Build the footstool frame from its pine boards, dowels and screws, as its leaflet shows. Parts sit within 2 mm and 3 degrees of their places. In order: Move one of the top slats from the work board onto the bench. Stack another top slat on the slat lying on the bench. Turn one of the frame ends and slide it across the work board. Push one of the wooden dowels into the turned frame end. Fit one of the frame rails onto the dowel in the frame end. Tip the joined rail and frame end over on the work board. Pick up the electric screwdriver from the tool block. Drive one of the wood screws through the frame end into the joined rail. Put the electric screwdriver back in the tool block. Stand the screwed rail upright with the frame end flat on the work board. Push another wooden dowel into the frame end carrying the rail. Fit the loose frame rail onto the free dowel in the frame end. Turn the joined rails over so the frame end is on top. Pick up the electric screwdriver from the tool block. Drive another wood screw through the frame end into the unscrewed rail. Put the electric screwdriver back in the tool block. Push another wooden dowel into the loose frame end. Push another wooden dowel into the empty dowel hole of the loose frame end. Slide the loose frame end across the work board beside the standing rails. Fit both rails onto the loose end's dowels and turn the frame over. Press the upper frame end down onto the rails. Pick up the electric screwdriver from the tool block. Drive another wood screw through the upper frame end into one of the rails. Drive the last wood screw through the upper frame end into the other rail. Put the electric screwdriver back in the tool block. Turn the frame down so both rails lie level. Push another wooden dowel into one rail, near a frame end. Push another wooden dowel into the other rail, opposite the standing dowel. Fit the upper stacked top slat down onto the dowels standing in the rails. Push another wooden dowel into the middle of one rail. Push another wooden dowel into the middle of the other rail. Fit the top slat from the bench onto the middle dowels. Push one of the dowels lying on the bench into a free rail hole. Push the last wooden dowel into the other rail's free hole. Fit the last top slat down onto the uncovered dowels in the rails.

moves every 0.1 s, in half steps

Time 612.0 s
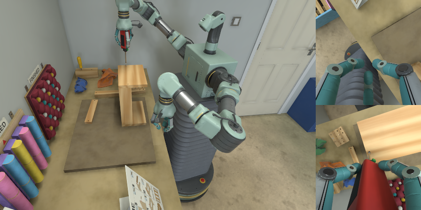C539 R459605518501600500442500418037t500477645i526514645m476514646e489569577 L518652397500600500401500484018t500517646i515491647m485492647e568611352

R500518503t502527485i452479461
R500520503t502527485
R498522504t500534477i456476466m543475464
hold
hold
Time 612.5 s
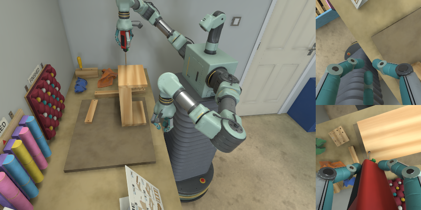C539 R459605518500600500443500418037t500477645i527513645m476513646e488570577 L518652397500600500401500484018t500517646i515491647m485492647e567612352

R500522503
hold
hold
hold
R498520504
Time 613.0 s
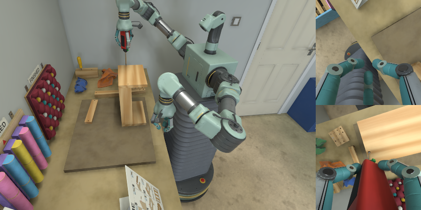C539 R459605518500600501443500418037t500477645i527513645m476513646e488570577 L518653397500600500401500484018t500517646i515491647m485492647e567612352

R500522503
hold
R500520503
hold
R498520504
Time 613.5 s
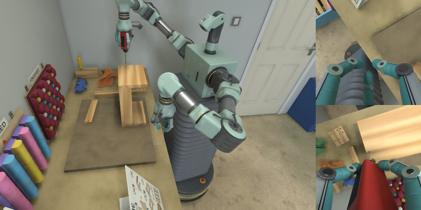C539 R459606518500600501443501418037t500477645i527513645m476513646e488570577 L518652397500600500401500484018t500517646i515491647m485492647e567612352

R500520503
R500522503
hold
hold
hold
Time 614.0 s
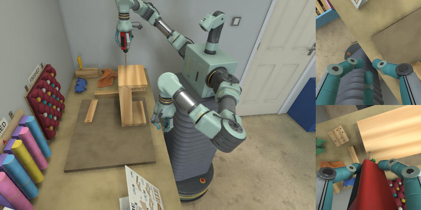C539 R459606518500600501443501418037t500477645i527513645m476513646e488571577 L518652397500600500401500484018t500517646i515491647m485492647e567611352

R500520503
R500522503
hold
hold
hold
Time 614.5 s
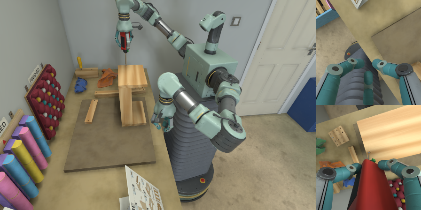C539 R459607518500600501443501418037t500477645i527513645m476513646e488571578 L518652397500600500401500484018t500517646i515491647m485492647e567611352

R500520503
R500522503
hold
hold
hold
